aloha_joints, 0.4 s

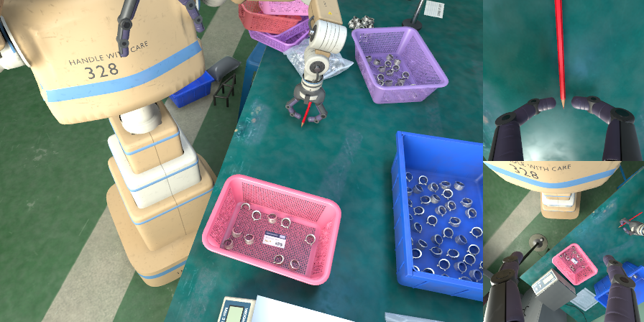R joints 151 -19 -125 47 57 108 -158, 279 51 467, 0 0 -100, 0 100 0, 126, tips 0 -74 146, 0 74 147. L joints 46 79 -57 117 -82 -13 -16, 262 456 15, 0 0 -100, 78 63 0, 21, tips 0 20 130, 0 -19 130. Torso joints 438. Camera 830 -100 837, -52 29 -81, 50 87 0
[0.803, 1.377, -0.997, 2.041, -1.432, -0.227, -0.282, 0.17, 0.000, 0.020, 0.130, 0.000, -0.019, 0.130, 2.641, -0.332, -2.187, 0.823, 1.000, 1.882, -2.766, 1.00, 0.000, -0.074, 0.146, 0.000, 0.074, 0.147, 0.438]

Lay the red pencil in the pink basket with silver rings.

[0.779, 1.364, -1.011, 2.029, -1.402, -0.259, -0.290, 0.17, 0.000, 0.020, 0.130, 0.000, -0.018, 0.130, 2.641, -0.332, -2.187, 0.823, 1.000, 1.882, -2.766, 1.00, 0.000, -0.074, 0.146, 0.000, 0.074, 0.147, 0.438]
